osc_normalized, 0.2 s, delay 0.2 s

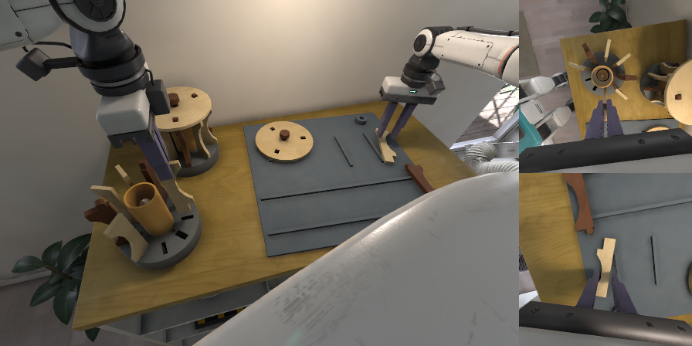R 401 -672 54, -3 2 -100, 65 76 0, 30. L 458 -45 213, 0 -1 -100, 95 -30 0, 7. Base. Head -32 50. Camera 135 -41 533, 54 -34 -77, -53 -85 0

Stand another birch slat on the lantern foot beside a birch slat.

[0.002, -0.002, -0.007, 0.000, 0.000, 0.000, 0.54, 0.000, 0.000, -0.054, 0.000, 0.000, 0.000, 1.00, 0.000, 0.000, 0.000, 0.000, 0.000]
